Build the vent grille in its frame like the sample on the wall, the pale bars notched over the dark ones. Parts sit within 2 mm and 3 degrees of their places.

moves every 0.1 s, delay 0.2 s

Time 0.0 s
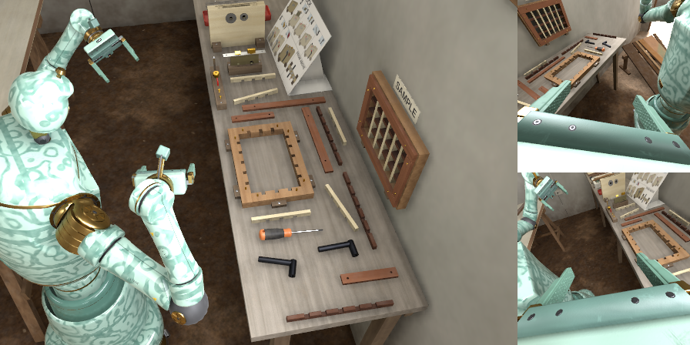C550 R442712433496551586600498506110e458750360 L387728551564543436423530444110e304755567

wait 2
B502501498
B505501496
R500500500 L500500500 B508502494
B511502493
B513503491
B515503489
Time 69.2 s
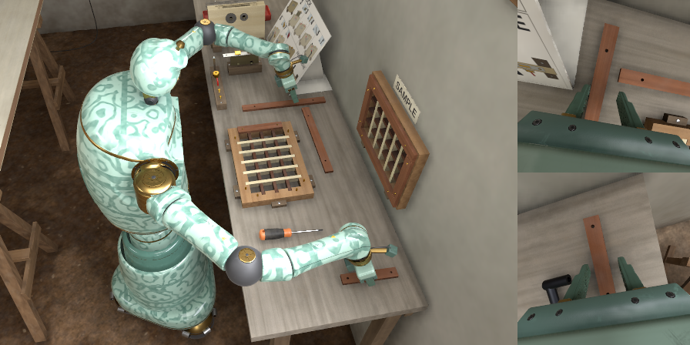C550 R580790401537593505514500401049e491731375 L535789589533594505515500401048e449730614

L498521506
L499518503
L499512501
L499506500500501500460
L500502500500501500460
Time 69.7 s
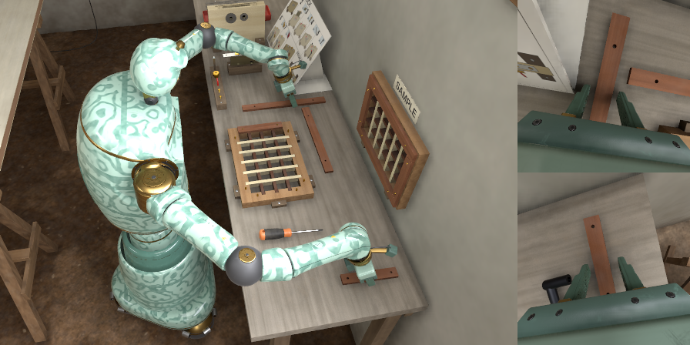C550 R580790401537593505514500401049e491731375 L535797592533594505515500401048e449734614

L501501500500500500460
L500500500500500500490
L500500500500500500490
L500500500500500500490
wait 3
L500487500
L499472498
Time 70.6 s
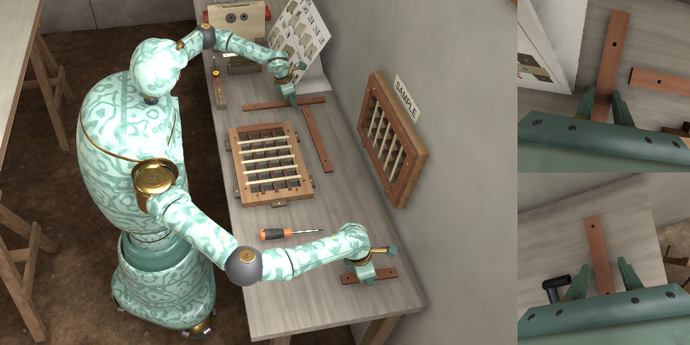C550 R580790401537593505514500401049e491731375 L535798592533594505515500401029e449735614

L497458493500502501500
L493455487500506501500
L486467475501512502500
L481484465501516504500
L479495460501518504500
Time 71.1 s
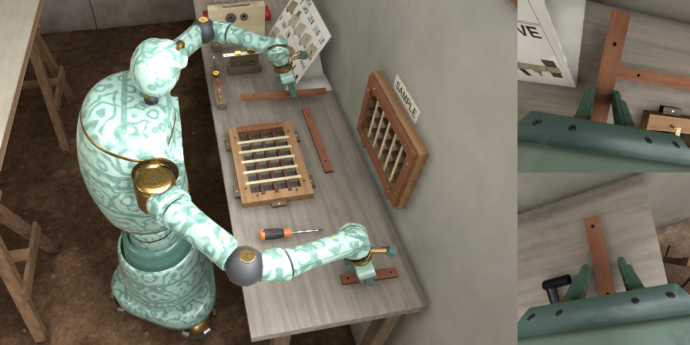C550 R580790401537593505514500401049e491731375 L533782588533594503509500400029e448729615

L479498459500519504500
L477500459500520503500
L477500458500520503500
L478500459500519503500
L478499459500519503500e509495495
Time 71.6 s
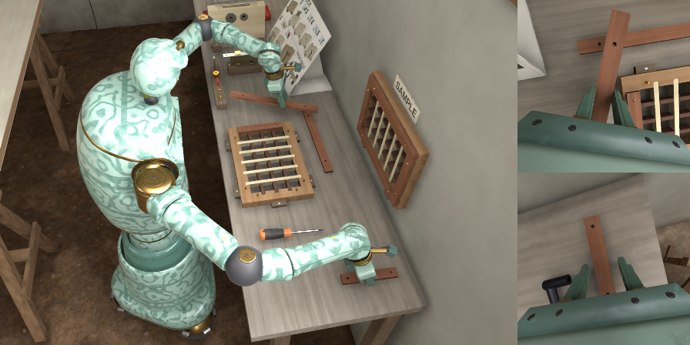C550 R580790401537593505514500401049e491731375 L522780568527596495475502403029e448726614

L478499459499519502500e510495494
L478499459499519501500
L478499459499520501500
L478499458498520501500
L479499459498519501500
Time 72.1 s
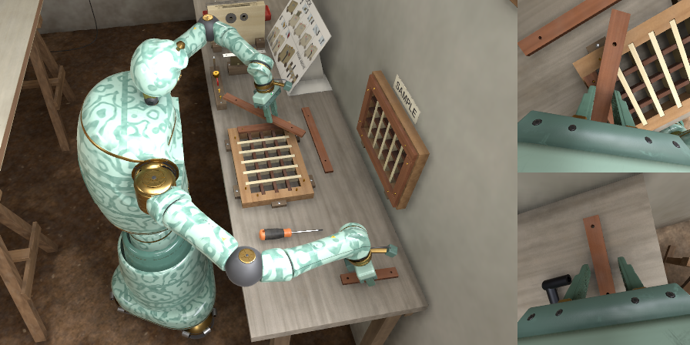C550 R580790401537593505514500401049e491732375 L511780548521597488447501415029e453724612

L479499460498519500500
L478499460498519499500
L478499459498519499500
L478499459497519499500
L478499459497519499500
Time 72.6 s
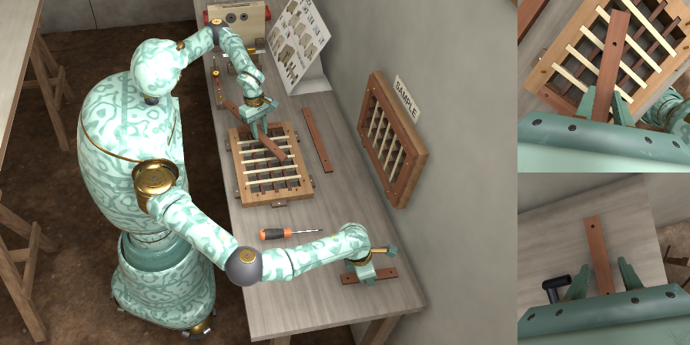C550 R580790401537593505514500401049e491732375 L499779525514597478419499442029e462725605

L478499460497519499500
L479500460497518498500
L481504464497516498500
L484509470497514498500
L489513482498509499500
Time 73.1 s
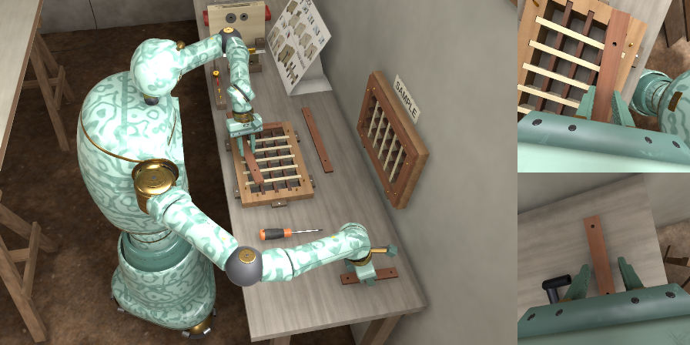C550 R580790401537593505514500401049e491732375 L487779504508595470404499473029e473726594

L494515492
L498511498
L500506500500500500500
hold
hold
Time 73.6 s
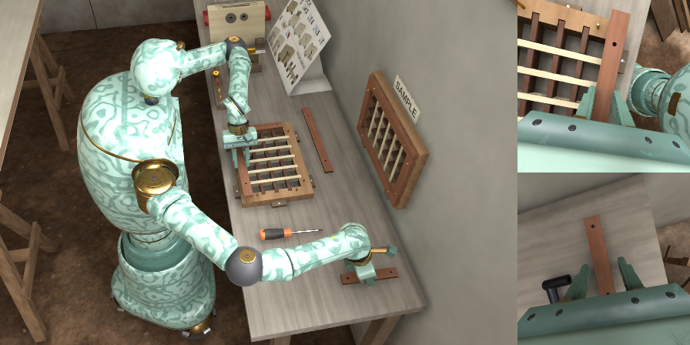C550 R580790401537593505514500401049e491732375 L484786497505594467401500483029e477731588

hold
R500500500 L499500501
R501502501 L498501501500501499500
R502504502 L498503501
R502504502 L499504501
R502504502 L500505501
R503504502 L500506500
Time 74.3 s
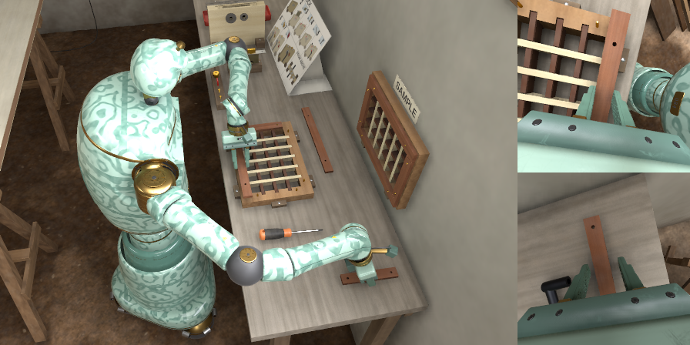C550 R581791401537593505514500401049e492732376 L483787497506594467401500484029e477732589

R503504502 L499505500501500500500
R502504502 L499505500
R502504502 L500504500501500500500
R502504502 L500504500
R502504501500500501460 L500504500
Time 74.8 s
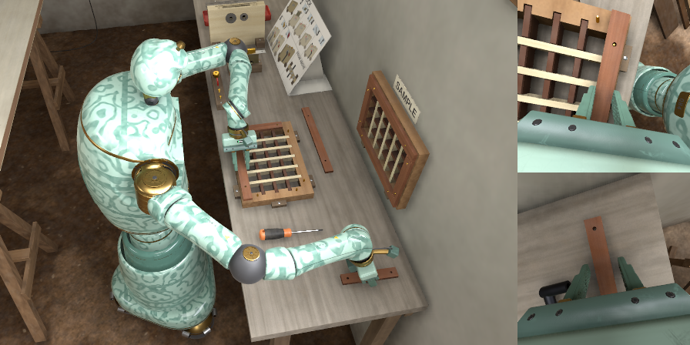C550 R583794402537593505514500401049e493733377 L483790497506595468401501484029e477733588

R501502501500500501460 L500506501
R500500501501500500465 L500507501
R500500500500500500500 L500500500
hold
hold
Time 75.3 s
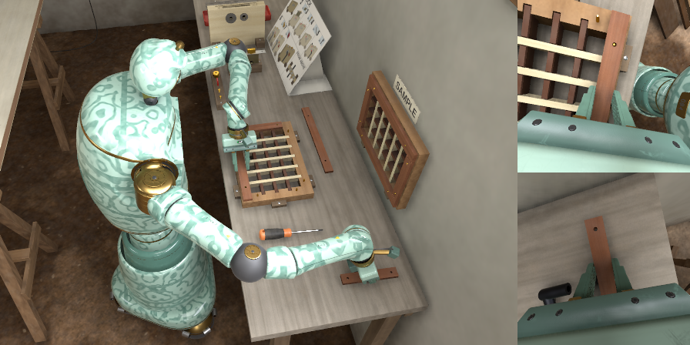C550 R583795403537593506514501401029e494734379 L483790497506594468401501484029e477733588

hold
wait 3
L499502501499500499500
L499503501498500498500
L499505501
L499507501
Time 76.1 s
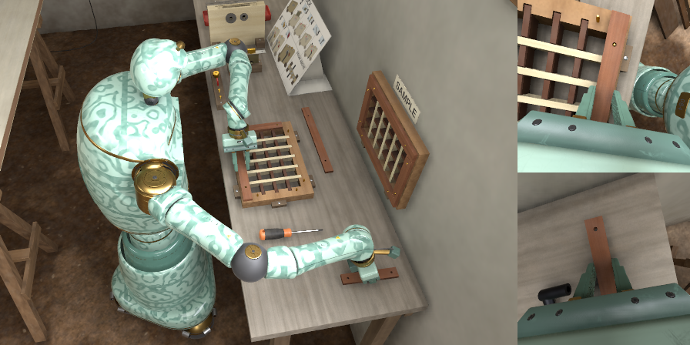C550 R583795403537593505514500401029e494734379 L484790497506594468401501484029e477733588

hold
hold
L500500501500500500500
hold
hold
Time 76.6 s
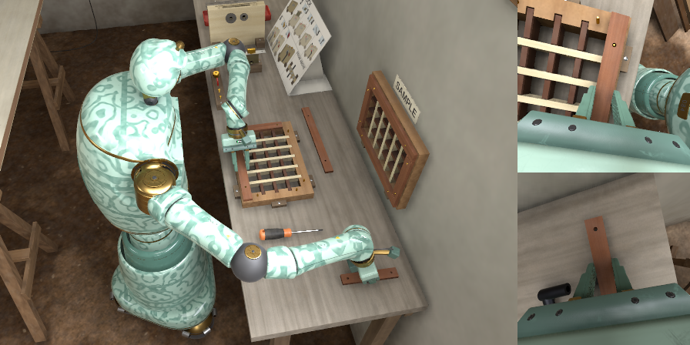C550 R583795403537593505514500401029e494734379 L484790497508594466401503484029e476734589

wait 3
L499499501
L499499501499499499500
L499498501498499499500
hold
L499499501499499499500
L499501501499499499500
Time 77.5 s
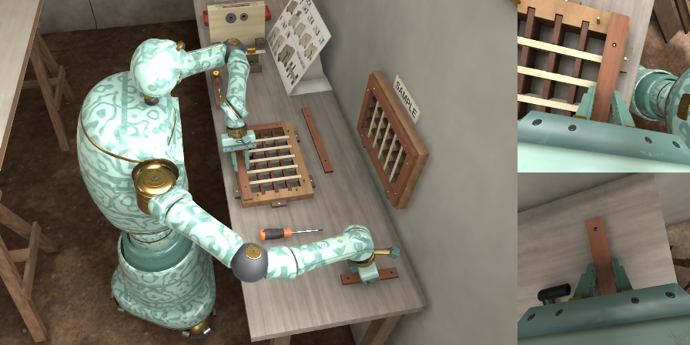C550 R583795403537593505514500401029e494734379 L483790497509593464401503483029e475734590

L499502501
L499503501499500501500
L499504501
L500504501
hold
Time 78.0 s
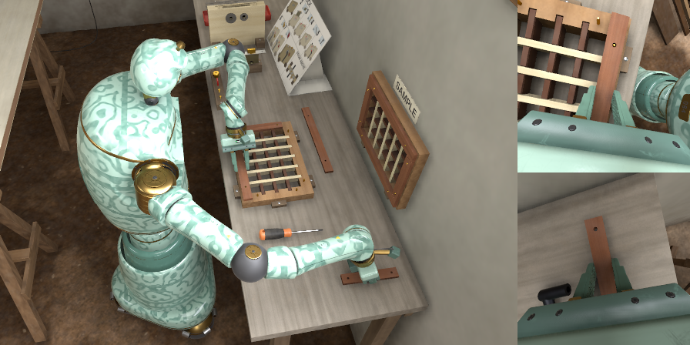C550 R583795403537593505514500401029e494734379 L483790497510592463401504484029e475735591

L500503501
hold
hold
R500486500 L500503501500500499516
R500470501 L500502501
R495457507 L497500500
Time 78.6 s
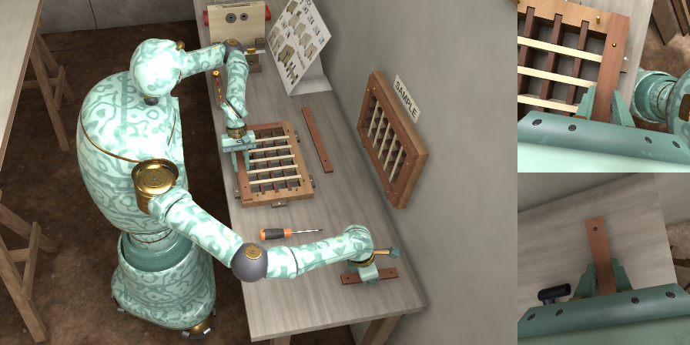C550 R583795403536593505514500401029e494734379 L483791497509592462401503483030e474736591

R488455514 L497497500
R477468526 L498485500
R467484536500499500500 L502472501
R462494542 L517472509
R460498543 L533479518500500501500
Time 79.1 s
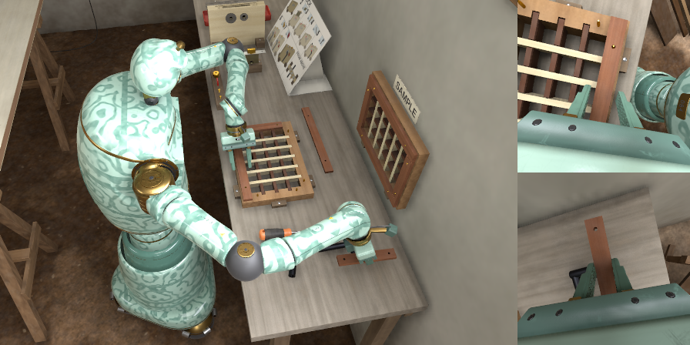C550 R577777410537593505514500401029e492726376 L483787498510592462401504483045e474735591

R460500543501499501500 L545489524
R460500543 L549497526
R460500543 L551500526
R460500543500499501500e508495509 L550501527500499500500
R460500543e511494513 L550501527
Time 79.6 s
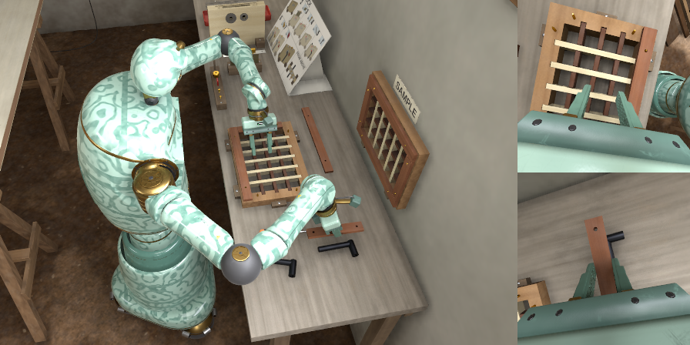C550 R556777432537593505515500401029e489725373 L504780508509592462401503484045e471729596

R460500543 L551501527
R460500543501499501500 L551501527500500500500
R460500543 L551501527500500500503
R460500543 L550501527
R462501541500499500500 L549503525
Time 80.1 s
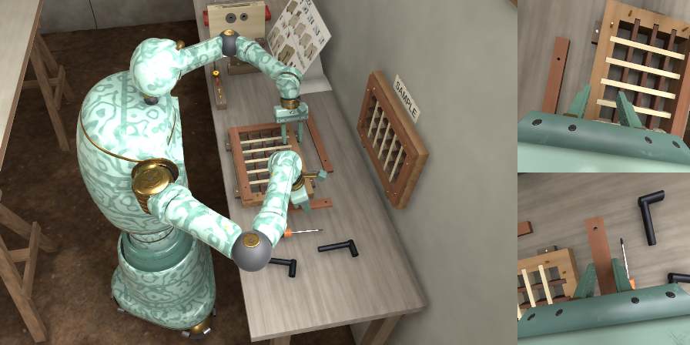C550 R536777454537593506516500401029e495723380 L531781522508592462401501483045e473728594

R465504537 L544509522501499500500
R471509531500499501500 L536516517
R481513520 L522519510
R491515509 L509518504
R496511502501500500500 L502513501
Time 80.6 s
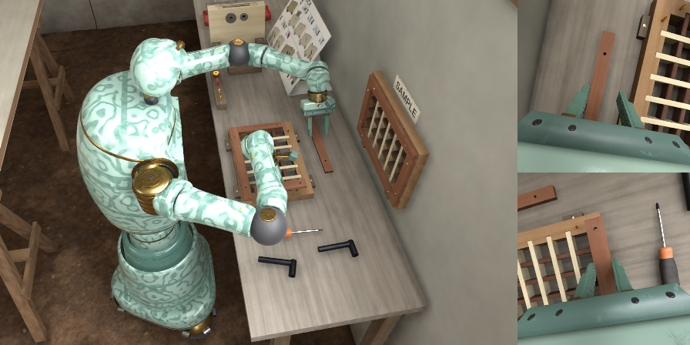C550 R518780473536593506517499401029e505723397 L554785533507592462402500483048e481729581

R498506500 L500507499
hold
R500500500
hold
hold
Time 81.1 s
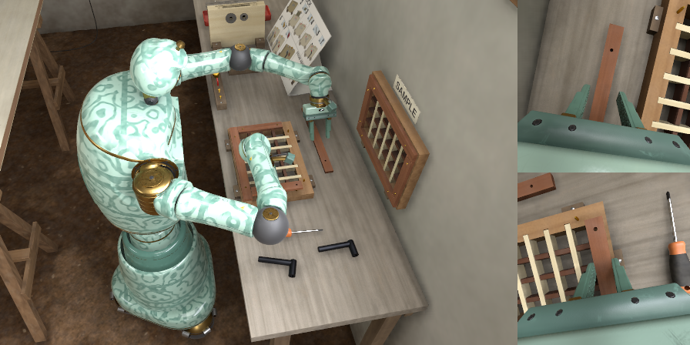C550 R517784475536593506517500401029e506726399 L555790533508592463402501482048e482733579

L500500500
R500501500500500498500 L500502499
R502502500500500497500 L500503498
R501504500 L500504498501501501500
R500505500500500499500 L500504499
R499505500 L499504499
R499505500 L499504499
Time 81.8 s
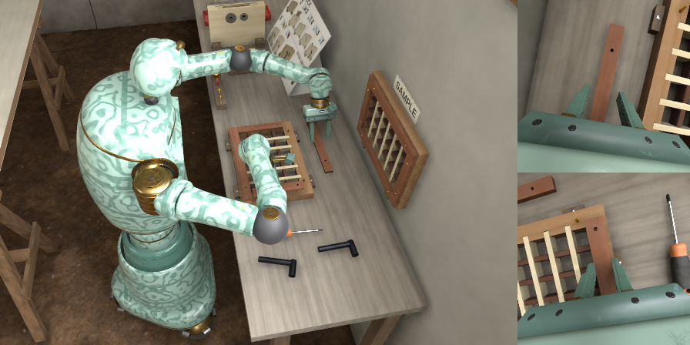C550 R518785475539592506517499401029e506727400 L555791533507593463401501483048e482733577

R498504500499500501500 L500504499
R499504499499500502500 L500505499
R499504499 L500505500
R499504500 L499505500
R499504500 L499505499
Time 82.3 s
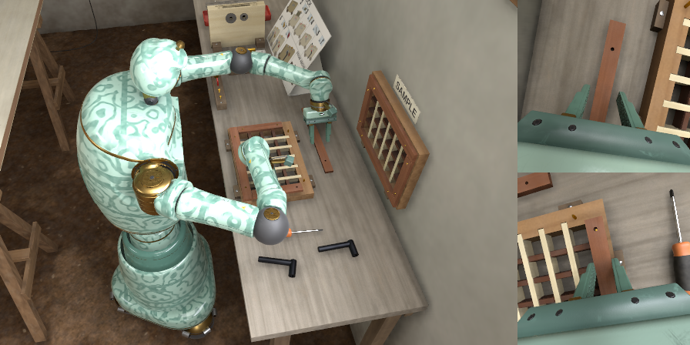C550 R518788475538592505517499402029e506728400 L555794532507593463401500483048e483734576

R499504500 L499506499
R500503500 L500505500
L500505500
L500504500
hold
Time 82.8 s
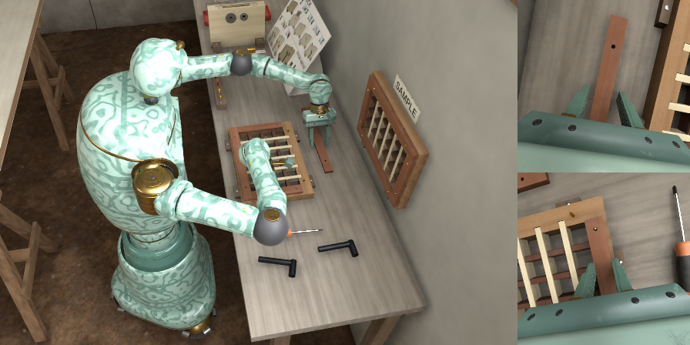C550 R518789475538593505517499402029e506729400 L555797532507593463401500483048e483736576

hold
L500499501500500500460
L500500500500500500460
L500500500500500500466
hold
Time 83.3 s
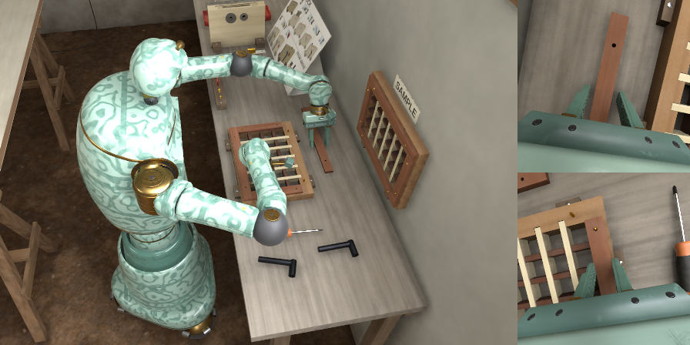C550 R518789475538593505517499402029e506729400 L555798532507593463401500483034e483737576

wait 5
L500501500
hold
hold
R500502500500500501516 L500487500
R500501500e500497500 L499473499
R500499500 L496459494
R499495500 L490456487
R499487500 L480465475
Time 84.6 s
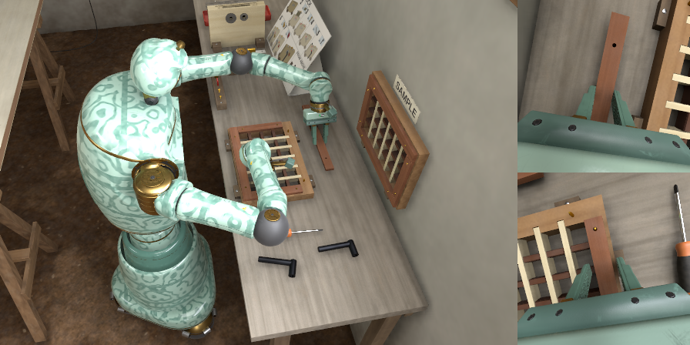C550 R518790475537593505517499402045e506729400 L555793532507593463401500483029e483734577

R500478498500500499515 L471482465
R504471489500500500500 L466494459
R508470478500500501524 L466498459
R512476467 L470504462
R514485461500500502518 L476510470
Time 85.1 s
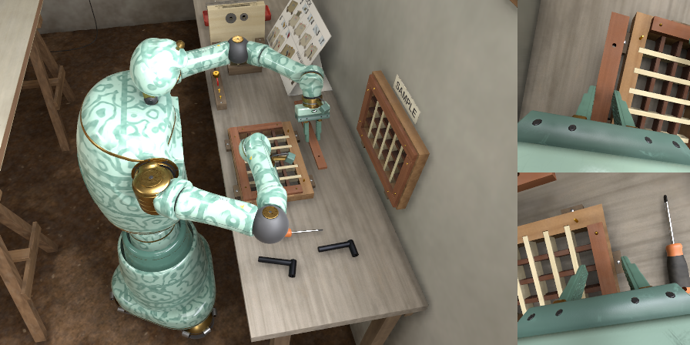C550 R518782473537593506517499402060e505724398 L544780519507593464401501483029e481727581

R514490462 L485514482
R513492467500500501508 L493514492
R509494474 L498511498
R506495482499500501500 L499506500
R503497491
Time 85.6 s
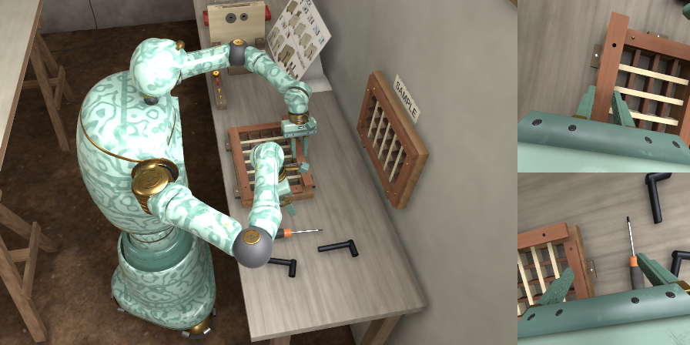C550 R525773455534594506518500402110e495721380 L533784506507593463401500483029e481730581

hold
L500500500
hold
hold
L499500499
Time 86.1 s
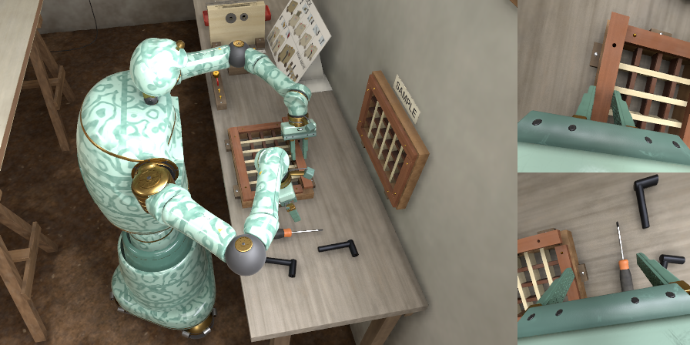C550 R527772450533594506518500402110e492720376 L533786506507593463401500483029e481731581

L499501499499500499500
L500503499
L500505500
L499505500
L499505500
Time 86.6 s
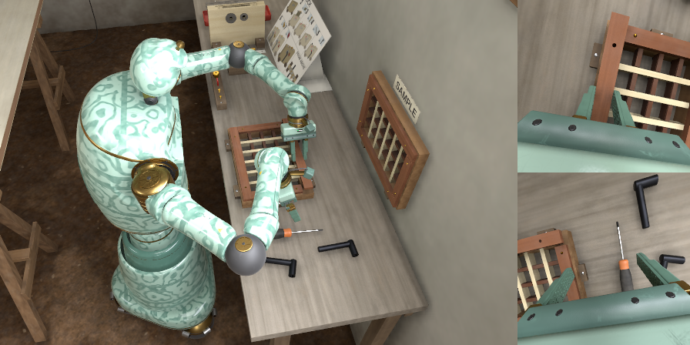C550 R527772450533594506518500402110e492720376 L534787505507592462401501483029e481731581

L499505500501500500500
L499505500
L500505500501500500500
L500504500
L500503500
